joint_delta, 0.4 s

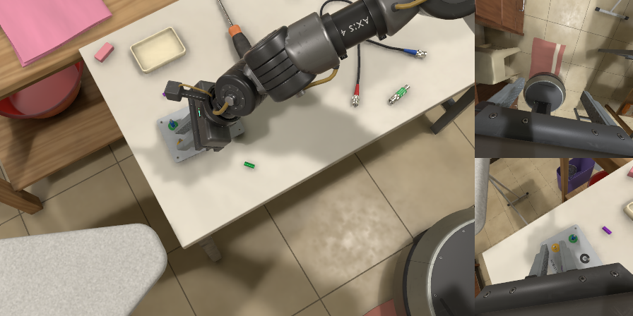R joints -54 122 25 73 -32 6 130, 631 -673 865, 54 -20 -82, -34 -94 0, 22. L joints 133 -9 -132 87 -42 44 -171, 528 -3 947, 0 0 -100, 0 -100 0, 110. Torso joints 592. Camera 674 -353 1671, -13 -28 -95, -87 49 -2

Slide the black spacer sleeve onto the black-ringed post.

R602451471584446463479500 L501500501501500500501500
